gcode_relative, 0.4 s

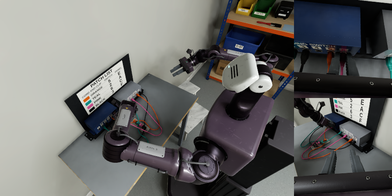R 480 -280 233, 53 75 -39, 82 -58 0, 30. L 661 121 72, 67 0 -74, -1 -100 0, 13. Base. Camera 82 458 965, 43 -49 -76, -79 -61 -6

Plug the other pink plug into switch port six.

T1 G91 G1 X-13.5 Y64.6 Z-25.5 A-3.4 B2.3 C-7.1 S21.6
T2 G91 G1 X-1.1 Y0.1 Z2.3 A0.1 B0.1 C0.0 S27.6
